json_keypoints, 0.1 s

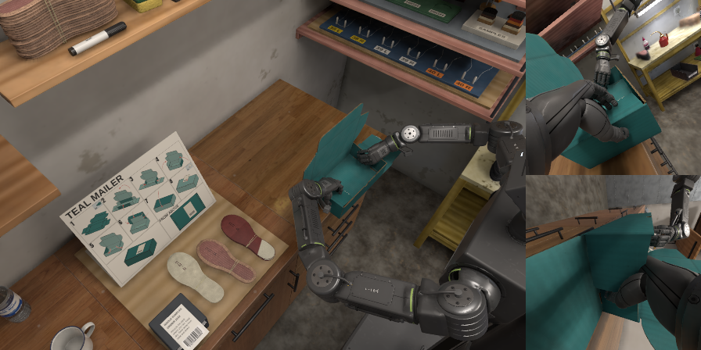R 545 -296 934, 70 3 -71, -4 100 0, 0, tips 12 33 103, 18 45 105, 3 43 105, -10 42 101, -23 42 92. L 514 -48 978, -19 -28 -94, 1 96 -29, 42, tips 13 -11 104, 18 -64 105, 3 -67 106, -11 -66 103, -23 -66 92. Base. Camera 221 696 2082, 39 -47 -79, -76 -65 1
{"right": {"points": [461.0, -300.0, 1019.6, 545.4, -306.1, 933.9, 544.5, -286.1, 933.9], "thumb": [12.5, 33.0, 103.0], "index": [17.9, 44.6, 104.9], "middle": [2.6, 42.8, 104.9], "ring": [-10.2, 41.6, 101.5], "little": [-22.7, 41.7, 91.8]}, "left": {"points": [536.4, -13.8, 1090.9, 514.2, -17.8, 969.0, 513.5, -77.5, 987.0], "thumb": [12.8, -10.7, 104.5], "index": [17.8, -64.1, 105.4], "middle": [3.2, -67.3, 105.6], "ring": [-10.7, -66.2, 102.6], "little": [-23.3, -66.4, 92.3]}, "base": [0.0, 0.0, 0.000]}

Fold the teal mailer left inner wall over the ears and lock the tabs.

{"right": {"points": [461.2, -301.1, 1011.5, 546.9, -306.6, 927.1, 546.0, -286.6, 927.2], "thumb": [13.9, 43.5, 99.3], "index": [16.9, 37.1, 102.6], "middle": [3.0, 40.1, 103.7], "ring": [-9.7, 40.0, 100.3], "little": [-22.2, 40.9, 91.2]}, "left": {"points": [540.7, -30.7, 1073.8, 515.2, -14.4, 953.7, 514.1, -75.5, 961.4], "thumb": [12.8, -12.6, 104.5], "index": [17.8, -61.2, 105.4], "middle": [3.2, -68.5, 105.6], "ring": [-10.6, -67.2, 102.5], "little": [-23.2, -64.6, 91.8]}, "base": [0.1, 0.0, 0.000]}
